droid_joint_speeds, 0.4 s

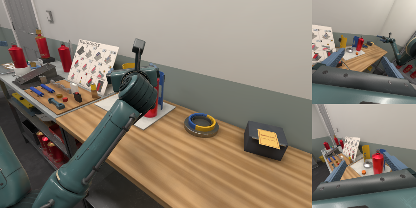R joints -22 27 70 120 107 -70 130, 327 -481 297, 94 33 -7, 34 -94 10, 110. L joints 23 34 -4 117 -71 68 -36, 425 114 326, 18 -98 -7, -98 -18 9, 110. Torso joints 405. Base. Camera -172 -632 461, 87 13 -48, 16 -99 2

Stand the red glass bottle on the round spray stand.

[0.00, 0.00, 0.00, 0.01, 0.00, 0.00, 0.00, 0.00, 0.00, 0.00, 0.01, 0.00, 0.01, 0.00, 0.00, 0.00, 0.000, 0.051, -0.157, 0.422]
